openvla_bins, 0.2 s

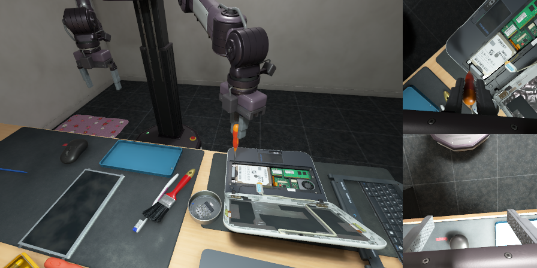R -359 -180 730, 4 78 63, 97 11 -20, 110. L 96 -8 521, 4 78 63, 53 52 -67, 17. Camera 1227, -4 -78 -63

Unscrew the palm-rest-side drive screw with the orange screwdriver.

128 128 128 128 128 128 255 127 127 129 128 128 128 1
